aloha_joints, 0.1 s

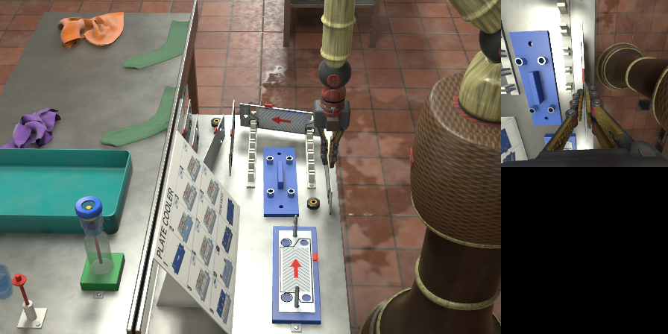R joints 3 44 3 133 -1 0 -97, 422 -21 940, 0 0 -100, -100 -9 0, 4. Torso joints 416. Base. Camera 467 1456 2160, 9 -76 -65, -99 -10 -1
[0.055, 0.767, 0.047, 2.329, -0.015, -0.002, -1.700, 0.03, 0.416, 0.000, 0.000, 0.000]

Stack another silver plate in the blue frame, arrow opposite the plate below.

[0.018, 0.731, 0.039, 2.346, -0.020, 0.023, -1.660, 0.00, 0.416, 0.000, 0.000, 0.000]
